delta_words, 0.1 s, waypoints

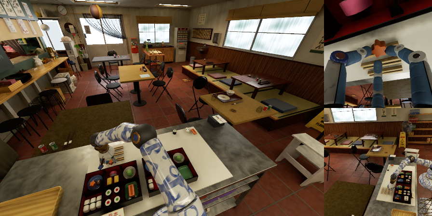R -335 738 496, 0 98 20, -86 -10 49, 28, tips 0 -21 146, 21 13 146, -17 10 145. Base. Camera 1598, 0 55 84, 100 0 0

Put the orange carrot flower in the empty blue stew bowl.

R right 38 up 32 near 4 cw 4 close 14t500503499i497497499m500500500 B500499500
